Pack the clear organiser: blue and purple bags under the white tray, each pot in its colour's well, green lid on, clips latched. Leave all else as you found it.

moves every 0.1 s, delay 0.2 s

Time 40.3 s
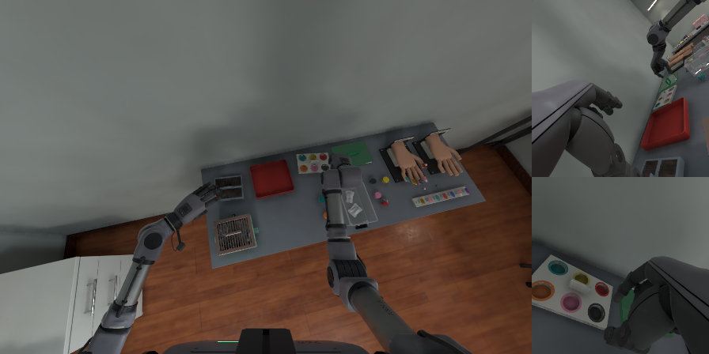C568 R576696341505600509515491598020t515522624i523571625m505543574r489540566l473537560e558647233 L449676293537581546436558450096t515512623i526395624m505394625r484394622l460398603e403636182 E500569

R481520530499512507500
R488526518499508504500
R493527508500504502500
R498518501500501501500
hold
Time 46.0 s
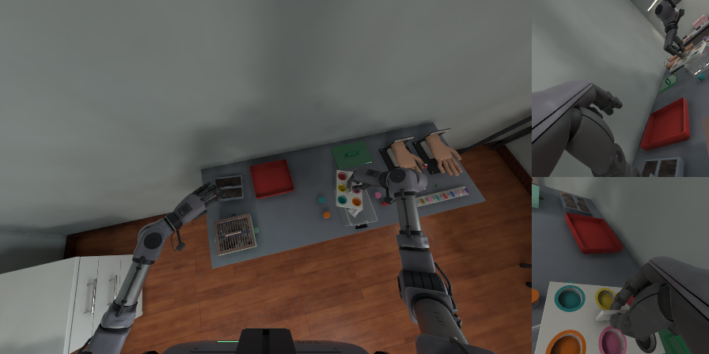C568 R595690315493600494421498561000t514540624i521554625m505545563r488543556l472540551e601636227 L449676293537581545436558450096t515512623i526395624m505394625r484394622l460398603e403636182 E500569

R515498478500481500500
R513502480499483501500
R510508485499487501500
R506509492499492500500
hold
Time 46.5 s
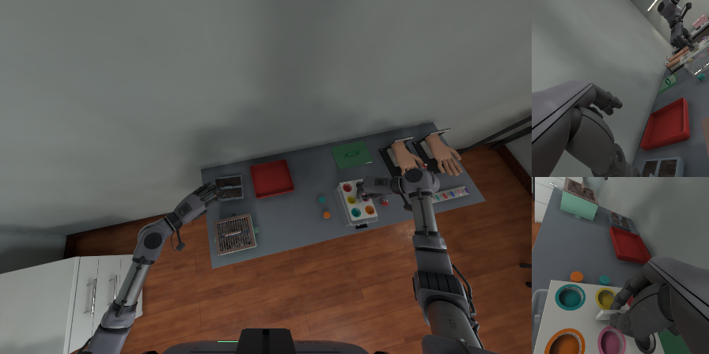C569 R603691304495599491405498532000t515540624i521554625m505545563r488543556l472540551e607632227 L449676293537581545436558450096t515512623i526395624m505394625r484394622l460398603e403636182 E500569

hold
hold
hold
hold
hold
R499500500
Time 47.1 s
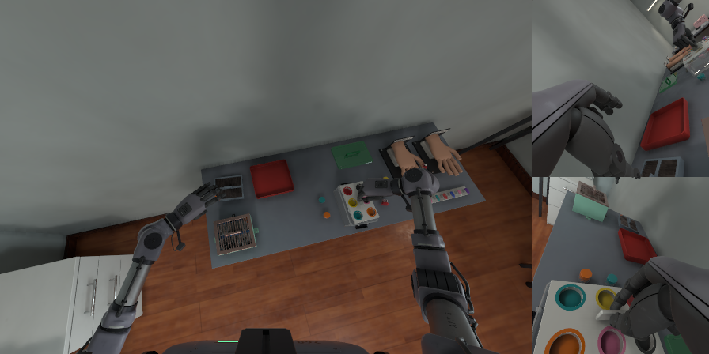C568 R604693302496599490404499528000t515540624i521554625m505545563r488543556l472540551e607632228 L449676293537581545436558450096t515512623i526395624m505394625r484394622l460398603e403636182 E500569

hold
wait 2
R502504499501504500500
R502508498501506501500
R502516498501505501500
R501521499
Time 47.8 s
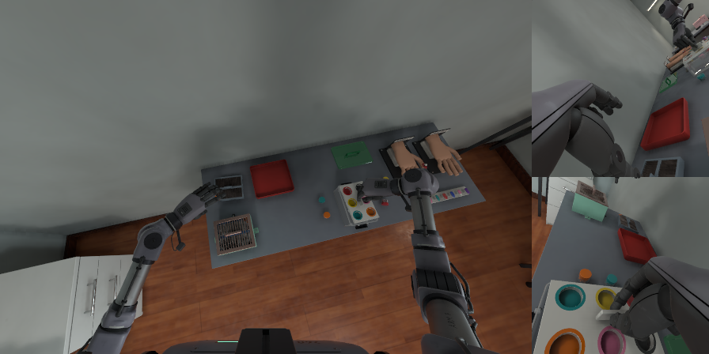C568 R604693303496600491404499529000t515540624i521554625m505545563r488543556l472540551e607632227 L449676293537581545436558450096t515512623i526395624m505394625r484394622l460398603e403636182 E500569

R499522501
R499520500
R500516500
R501511500
R501505500
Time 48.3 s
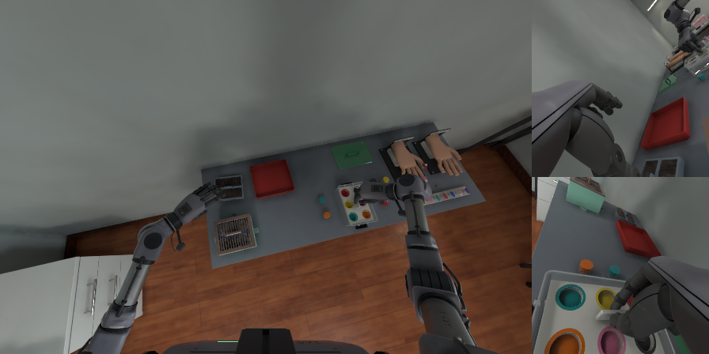C568 R604702302494600492406497533000t515540624i521554625m505545563r488543556l472540551e604634228 L449676293537581545436558450096t515512623i526395624m505394625r484394622l460398603e403636182 E500569

hold
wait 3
Rt503507498i500493497
Rt500499500i500499500
Ri500501500
hold
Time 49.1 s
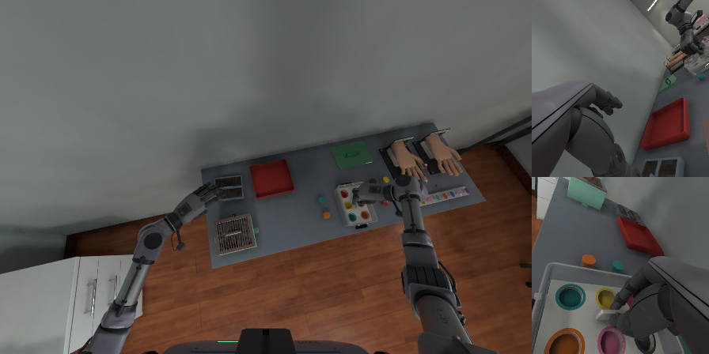C568 R604706302495600492406497533000t515540624i521555625m505545563r488543556l472540551e603634230 L449676293537581545436558450096t515512623i526395624m505394625r484394622l460398603e403636182 E500569

R500501500t501500500i500501500
Rt500499500i500501500
Rt500495500i500505500m500500501
Rt500493500i500506500m500499505r500498504l500499504
Rm500498507r500497506l501498505
Ri500501500m500499507r500497507l501498506
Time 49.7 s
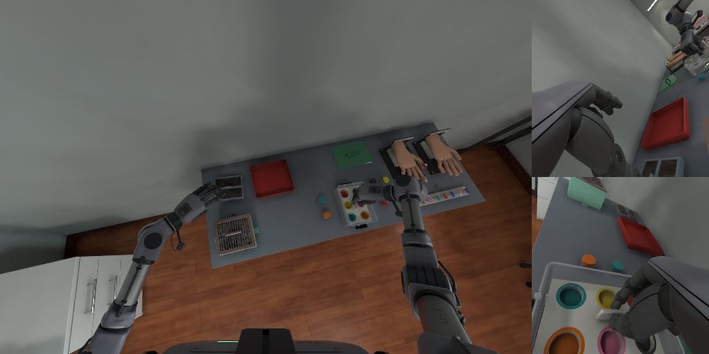C568 R604706302495600492406497533000t514537624i521558625m505545563r488543556l472540551e602635230 L449676293537581545436558450096t515512623i526395624m505394625r484394622l460398603e403636182 E500569

Rm500500506r500499506l500499504
Rl500500503
Rl500500502
Rm500500501r500500501
Rm500500501
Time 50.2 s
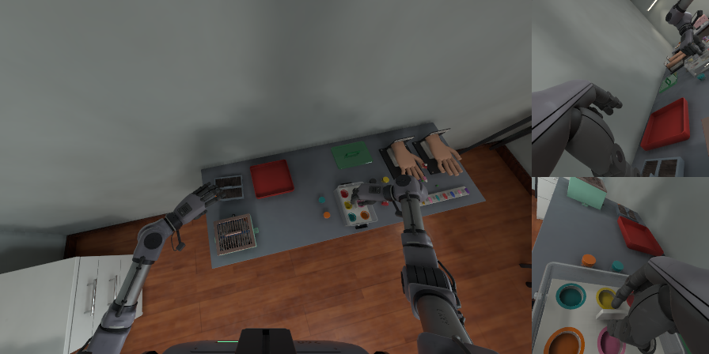C568 R604706302495600492406497533006t515531624i522561625m505543572r489540564l473538558e602635230 L449676293537581545436558450096t515512623i526395624m505394625r484394622l460398603e403636182 E500569

R502492501501501499500t500496500i500505500
R504478504503502498500t501492500i501508500
R510472508507503497500t500489500i501511500
R517477515512505496500t500489500i501511500
R522488519516508494500
R523495520517509493500
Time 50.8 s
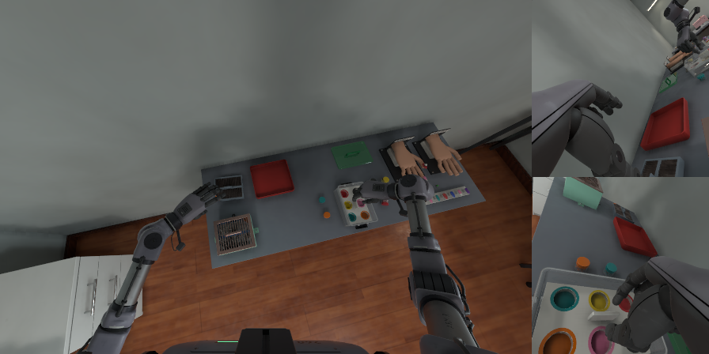C568 R605700303496600495406498535014t515526624i522567625m505543574r489540566l473538559e607633226 L449676293537581545436558450096t515512623i526395624m505394625r484394622l460398603e403636182 E500569

R523500520518508493500
R523501521518508493500
R522501521518508493500
R522502520517508493500
R523503520517508493500
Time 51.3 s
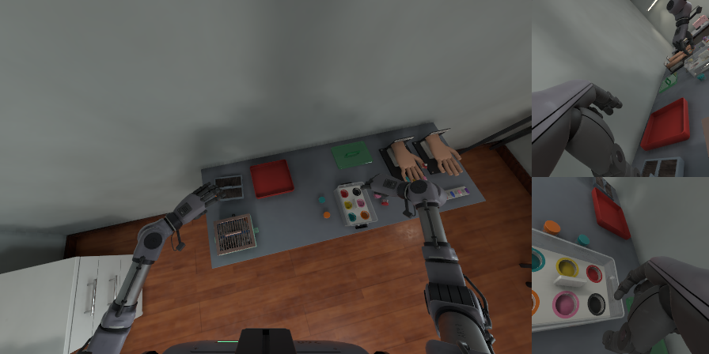C569 R618696315509596525412496547027t515517624i523576625m505543574r489540566l473538559e612630220 L449676293537581545436558450096t515512623i526395624m505394625r484394622l460398603e403636182 E500569

R523505522518508492500
R522512521518508492500
R520523520517508493500
R516532516513506495500
R509533510507504497500
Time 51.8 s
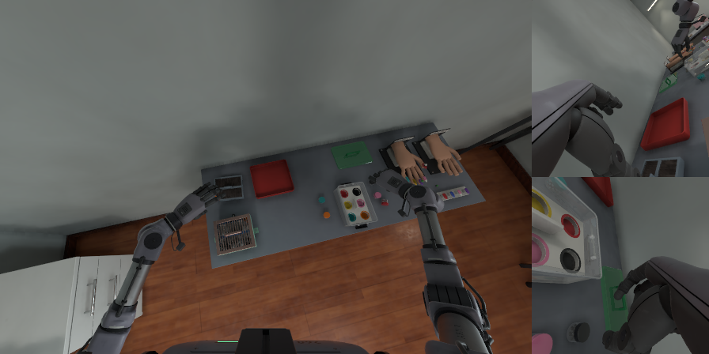C568 R630697327526583550419491557027t515517624i523576625m505543574r489540566l473538559e611631220 L449676293537581545436558450096t515512623i526395624m505394625r484394622l460398603e403636182 E500569

R503525504503502498500
hold
R500504499
hold
hold
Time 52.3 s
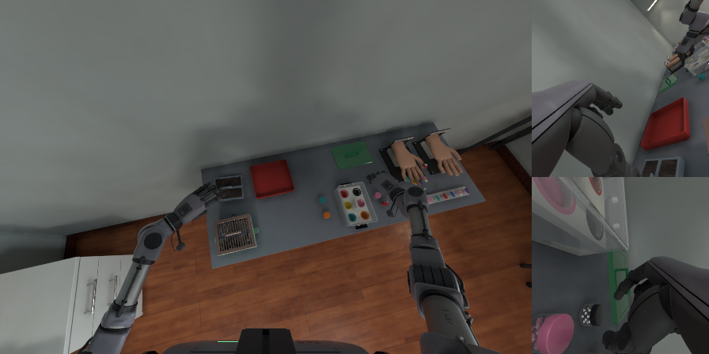C568 R635710332534574558422487561027t515517624i523576625m505543574r489540566l473538559e605632230 L449676293537581546436558450096t515512623i526395624m505394625r484394622l460398603e403636182 E500569

R500507501500499501500t501504500i500497500
R501514501t500505500i499496500
R501514501t500505500
R500510500t500504500i500496500
R499506499t500503500i500496500
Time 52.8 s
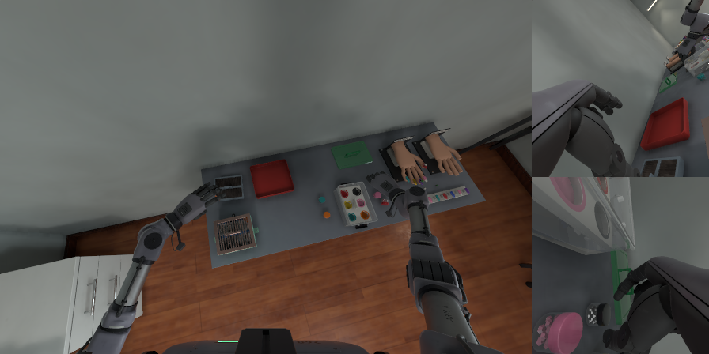C569 R635712332533574558422487561025t515519624i523575625m505543574r489540566l473538559e605631235 L449676293537581545436558450096t515512623i526395624m505394625r484394622l460398603e403636182 E500569

Rt500503500i500496500
Rt500503500i500496500
Rt500503500i500496500
Rt500503500i500496500
Rt500502500i500498500
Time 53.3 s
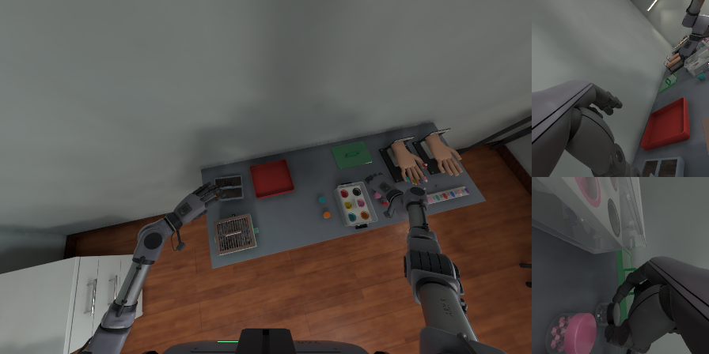C568 R635715332533574558422487561016t515525624i522568625m505543574r489540566l473538559e604630239 L449676293537581545436558450096t515512623i526395624m505394625r484394622l460398603e403636182 E500569

R501498500t501507498i500494498m500500498r500500499l500500499
R501486500t501513497i499489496m500500497r500500497l500500497
R501472499t501513496i499488496m500500497
R499463498t502514497i499487497m500500497r500500497
R495459496500501500500m500500497r500500497l500500498
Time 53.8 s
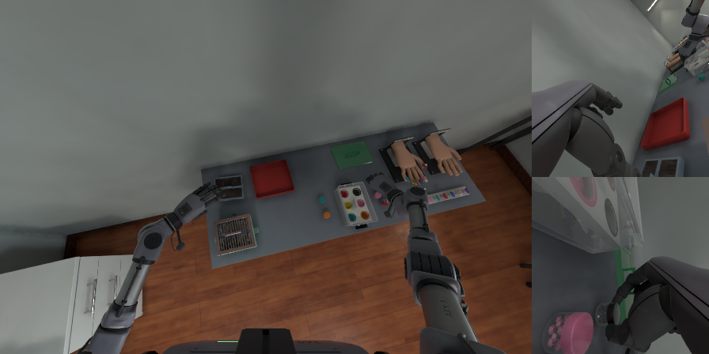C568 R635713332533574558422487561013t515526624i522566625m505543572r489540565l473538558e604631236 L449676293537581545436558450096t515512623i526395624m505394625r484394622l460398603e403636182 E500569

R486460492500503500500t503513497i499487496m500500497l500500498
R475465485500504500500m500500497r500500497l500500498
R462477478501506501500m500500497r500501497l500501498
R455489475501508501500
R452505473501508500500m500500497r500501498l500501498
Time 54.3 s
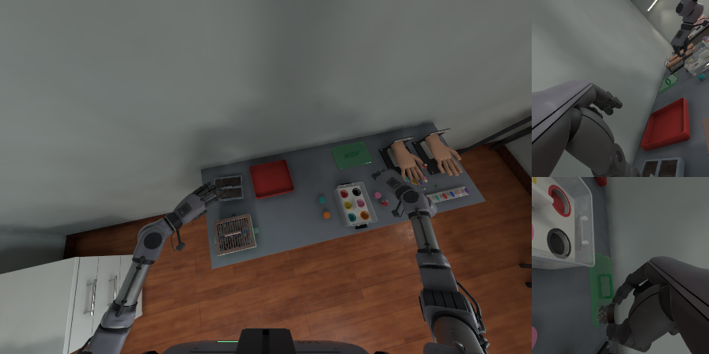C568 R632696329534575557423488563012t514527624i522566625m505543568r489540560l473538555e610633214 L449676293537581545436558450096t515512623i526395624m505394625r484394622l460398603e403636182 E500569

R458518476501507500500
R473527484501505500500
R487529493m500501498r500501499l500501499
R497519499
hold
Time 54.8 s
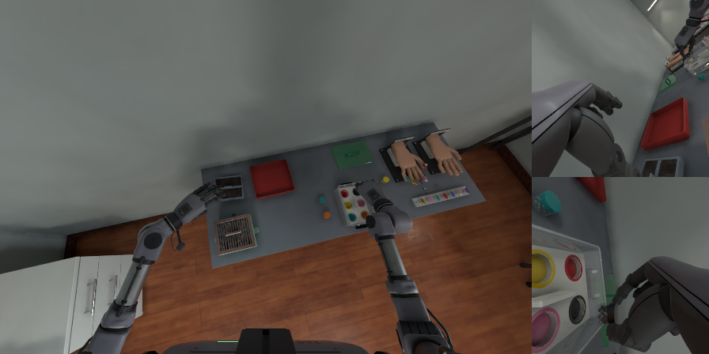C569 R610697316540574553431486571012t514527624i522566625m505543564r488541557l473539552e595642198 L448676293537581545436558450096t515512623i526395624m505394625r484394622l460398603e403636182 E500569

hold
hold
hold
R499505500
R498509499
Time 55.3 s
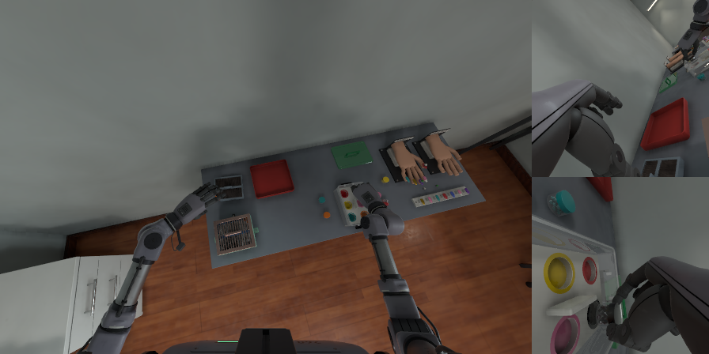C568 R609702316541574553432486572013t514527624i522566625m505544563r488542556l472540552e592643198 L449676293537581545436558450096t515512623i526395624m505394625r484394622l460398603e403636182 E500569

R498510499
R500508500t504513497r500501499l500501499
R500505500
hold
hold
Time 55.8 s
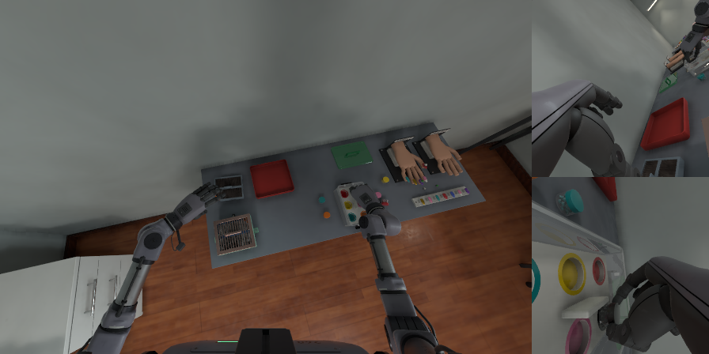C568 R609706316541574553432486572013t514527624i522566625m505544563r488542556l472540551e591644199 L449676293537581545436558450096t515512623i526395624m505394625r484394622l460398603e403636182 E500569

hold
Rt502510497i499491497
Rt501503499i500497499
Rt500499500i500501500
hold
Rt500499500i500501500
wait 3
R498485498t500498500i500502500
R492472494t500494500i500506500m500499503r500499503l500499502
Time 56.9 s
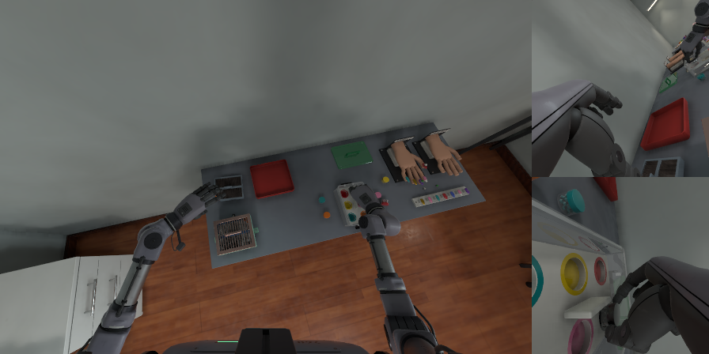C568 R609706316541574553432486572016t515525624i522568625m505544563r488543555l472541551e590644199 L449676293537581545436558450096t515512623i526395624m505394625r484394622l460398603e403636182 E500569

R479471485500498500500t501493500i501508500m500499506r500499505l500499504
R466481476499496500500t500494500r500499505l500499504
R457492469500495500500m500500506r500499505l500499505
R454497467500495500500m500500506r500499505l500499504
R452500466500494500500m500500505r500499504l500499504
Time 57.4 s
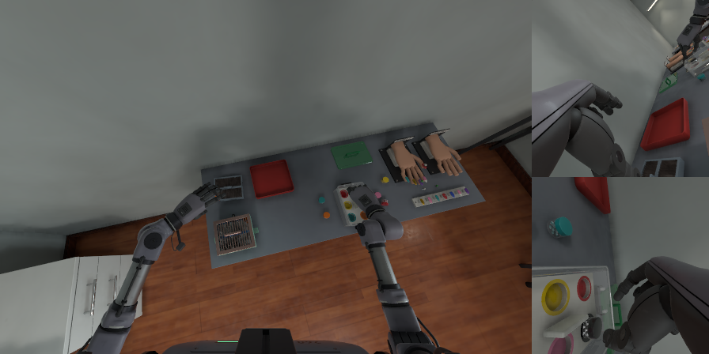C568 R601696310539575554430487570026t515518624i523575625m505543568r488542560l472539554e590643190 L449676293537581545436558450096t515512623i526395624m505394625r484394622l460398603e403636182 E500569

R454503468500494500500r500499503l500499503
R459516471500495500500
R466528476500496501500m500500501
R478534485500497501500
R491530494
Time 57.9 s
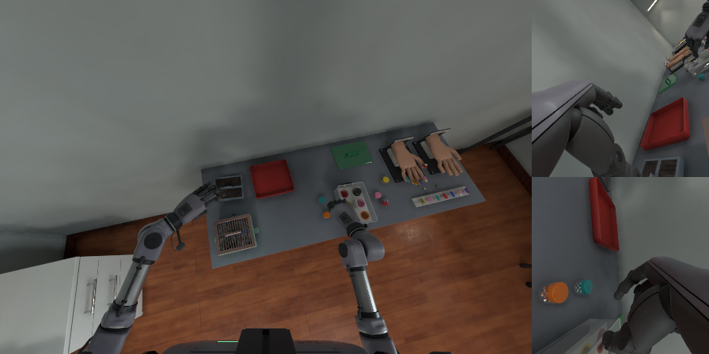C568 R577698293535574557424487563028t515517624i523576625m505543574r489540565l473538560e572643174 L449676293537581545436558450096t515512623i526395624m505394625r484394622l460398603e403636182 E500569

R499518499
hold
hold
hold
R500507500t500501500i500499500
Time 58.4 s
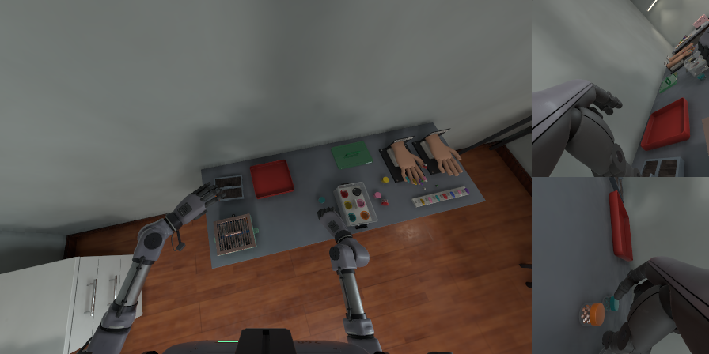C568 R572710289533574558422487561028t515517624i523576625m505543574r489540566l473538560e566644174 L449676293537581545436558450096t515512623i526395624m505394625r484394622l460398603e403636182 E500569

R500514500500499499500t500505500i499496500
R499516500
R500511501i499496500
R500506500t500504500i499496500
hold
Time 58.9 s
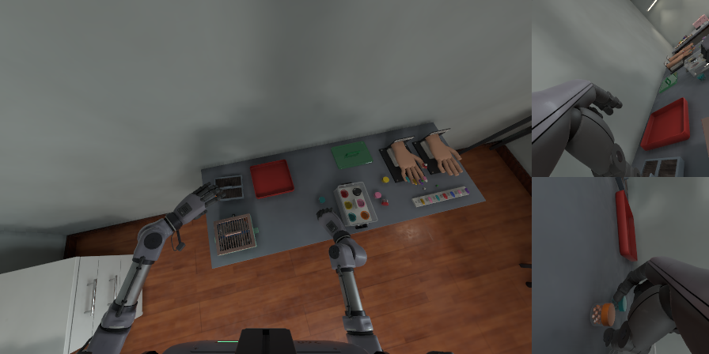C568 R572714289533574558421487561022t515521624i523573625m505543574r489540566l473538560e566645175 L449676293537581545436558450096t515512623i526395624m505394625r484394622l460398603e403636182 E500569

Rt500503500i499496500
Rt500503500
Rt500503500i499496500
Rt500504500
R500498500t500501500i500499500
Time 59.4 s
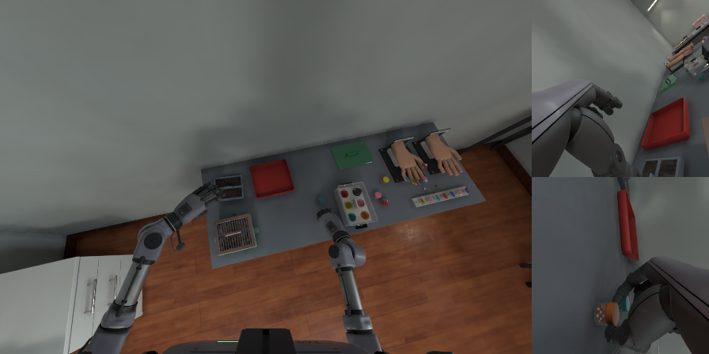C568 R572715289533574558421487561016t515525624i522568625m505543574r489540566l473538560e566645176 L449676293537581545436558450096t515512623i526395624m505394625r484394622l460398603e403636182 E500569

R500486500t501506498i500494498m500500498r500500499l500500499
R501472500500501500500t501512497i499489497m500500497r500500497l500500497
R506463500500506500500t502514496i499487496m500500497
R510462501500512500500m500500497r500500497
R513469501500516500500i499487496m500500497r500500497l500500498
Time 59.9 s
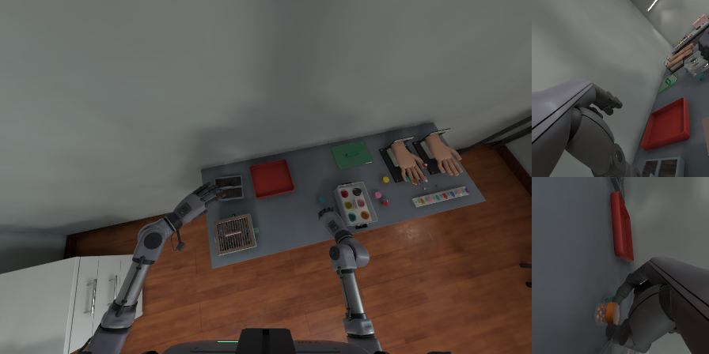C568 R572708289534574558422487561013t514526624i522566625m505543572r489540564l473538558e566644174 L449676293537581545436558450096t515512623i526395624m505394625r484394622l460398603e403636182 E500569

R516477501500519500500m500500497l500500498
R517485501500520500500m500500497r500500497l500500498
R517490501500520499500m500500497r500501497l500500498
R517494501501520499500
R517496501501521499500m500500497r500501498l500501498
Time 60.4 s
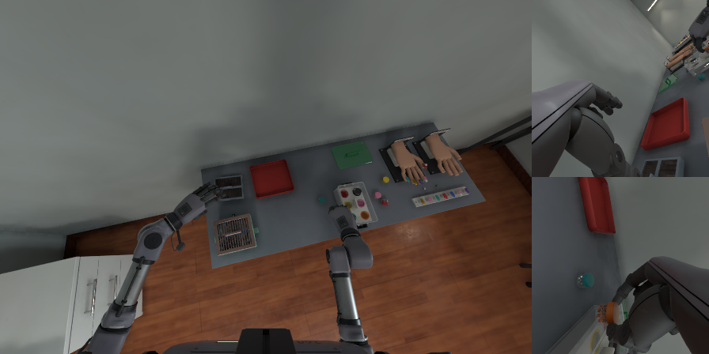C568 R580695289548575545444487582012t514527624i522566625m505543568r489540559l473538555e560643171 L449676293537581545436558450096t515512623i526395624m505394625r484394622l460398603e403636182 E500569

R517497502501520500500
R517498502501520500500t503513497m500501498r500501498l500501498
R518499502500520499500
R518499501500520499500
R517499502500520500500m500501499r500501500l500501499
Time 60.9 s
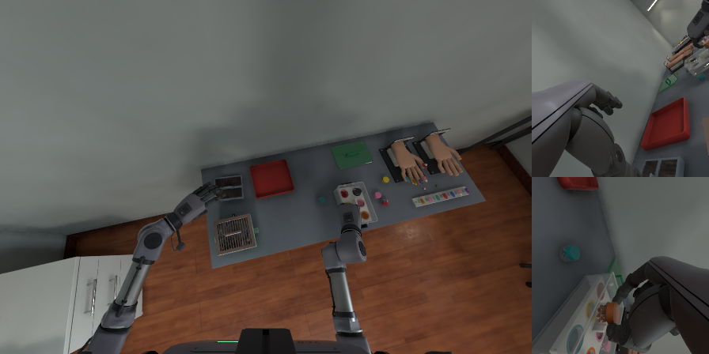C568 R589694289561575526475487596013t514527624i522566625m505544564r488542556l473539552e559645175 L449676293537581545436558450096t515512623i526395624m505394625r484394622l460398603e403636182 E500569

R517500502500520500500
R518500502500520500500
R518500501500520499500
R518500501500520499500
R518500501500521500500
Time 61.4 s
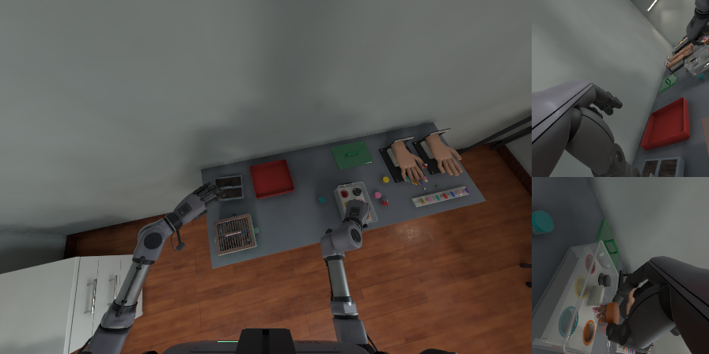C568 R598694289566575505507487599013t514527624i522566625m505545563r488543556l472540551e558648183 L449676293537581545436558450096t515512623i526395624m505394625r484394622l460398603e403636182 E500569

R518501502500520500500
R518503502499519500500
R519508502499519500500
R518513502500518500500
R513519501500514499500
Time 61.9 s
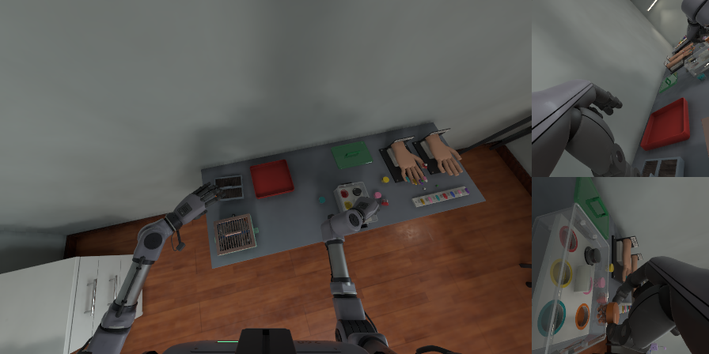C568 R608694289563575479544487589013t514527624i522566625m505545563r488543556l472540551e560650195 L449676293537581545436558450096t515512623i526395624m505394625r484394622l460398603e403636182 E500569

R507522500500508499500
R502516499500504500500
hold
hold
hold
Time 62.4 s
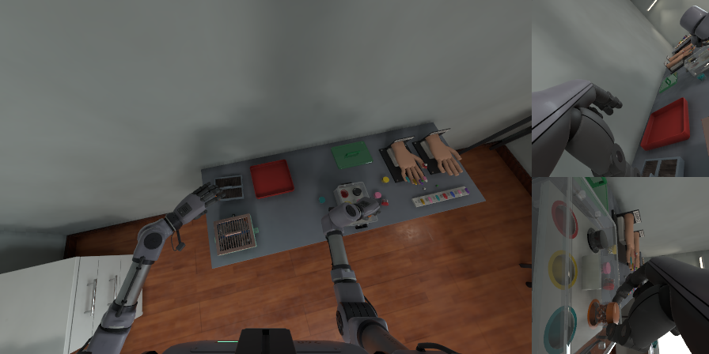C568 R613703288559574468559487579013t514527624i522566625m505545563r488543556l472540551e562651205 L449676293537581545436558450096t515512623i526395624m505394625r484394622l460398603e403636182 E500569

R500504500
R500507500
R501509501
R501508501
hold
R500502500
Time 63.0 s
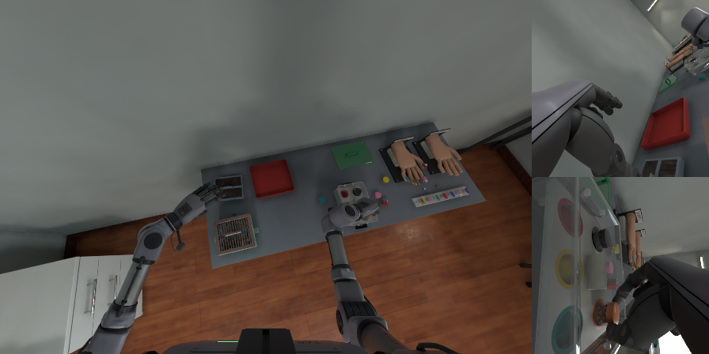C568 R613705289559574468559487580013t514527624i522566625m505545563r488543556l472540551e562651206 L449676293537581545436558450096t515512623i526395624m505394625r484394622l460398603e403636182 E500569

hold
hold
Rt502510498i499490497
Rt501503499i500497499
Rt500499500i500501500
hold
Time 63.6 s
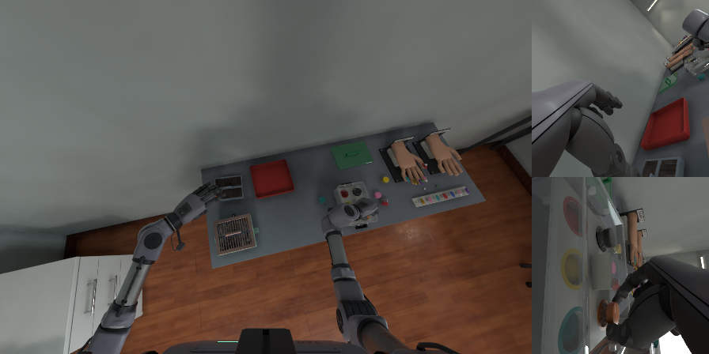C568 R613706289559575469559487580014t514527624i522566625m505545563r488543556l472540551e563651206 L449676293537581545436558450096t515512623i526395624m505394625r484394622l460398603e403636182 E500569

hold
hold
R500499500
hold
hold
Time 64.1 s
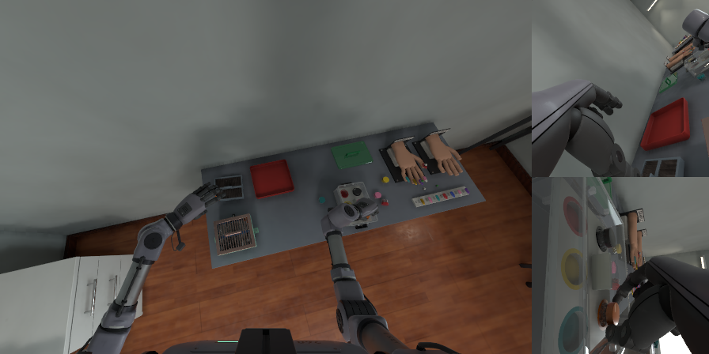C568 R613706289559575469559487580016t514525624i522568625m505545563r488543556l472540551e563651206 L449676293537581545436558450096t515512623i526395624m505394625r484394622l460398603e403636182 E500569

hold
R500486500t500497500i500503500
R501472501500499500500t501492500i501508500m500499504r500499503l500499503
R506463506500496501500t501491500i501509500m500498507r500498506l501498505
R512465512500493502500t501494500i501506500m500498508r500497507l501498506
R521477521500488504500i500502500m500500506r500498506l500499505
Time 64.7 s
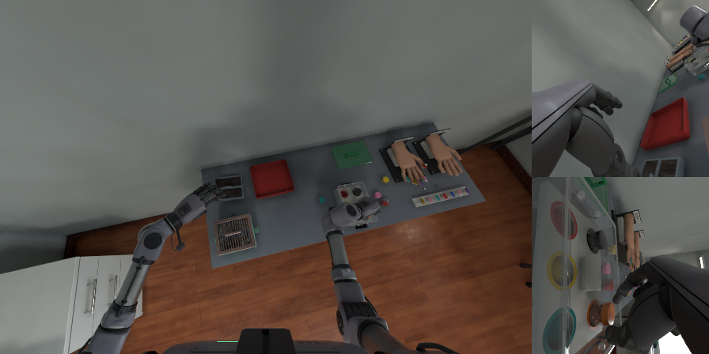C568 R613701289559575469559487580020t514523624i523570625m505545564r488543557l472540551e563651205 L449676293537581545436558450096t515512623i526395624m505394625r484394622l460398603e403636182 E500569

R528490528501483505500m500500504r500499504
R532497531502481505500l500500502
R532499532502481506500m500500502
R532503532502481506500r500500501l500500501
R530508531502482506500
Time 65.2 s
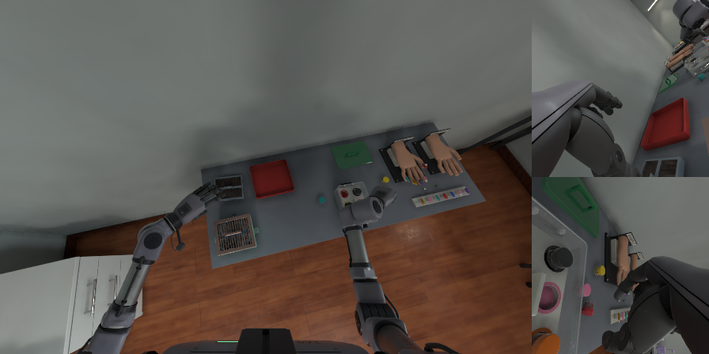C568 R624691301559579484540489591028t515516624i523576625m505543573r489540565l473538558e577649206 L449676293537581545436558450096t515512623i526395624m505394625r484394622l460398603e403636182 E500569

R522526521502487504500
R512542512501493502500
R503546503501497501500
R500538501
R499521500
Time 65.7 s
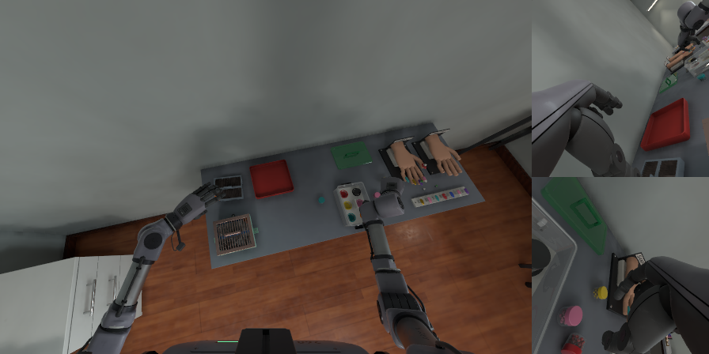C568 R637697314555583499517490598028t515516624i523576625m505543574r489540566l473538559e588645213 L449676293537581546436558450096t515512623i526395624m505394625r484394622l460398603e403636182 E500569

R499508499
hold
hold
hold
hold
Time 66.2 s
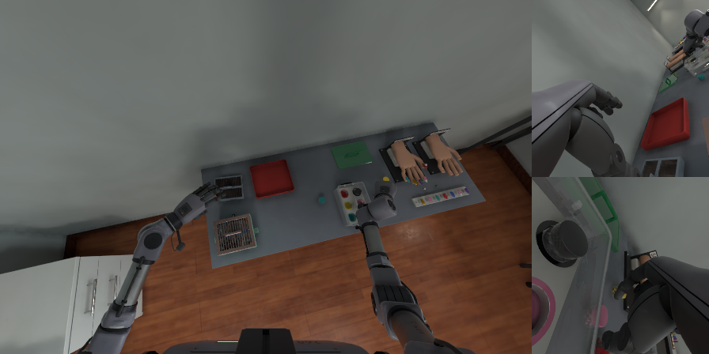C568 R637710314555584501516489598028t515516624i523576625m505543574r489540566l473538559e586646217 L449676293537581545436558450096t515512623i526395624m505394625r484394622l460398603e403636182 E500569

R501507501t500503500i500498500
R501513501499499501500t500504500i500496500
R500514501
R499511500t500504500i500496500
Ri500496500
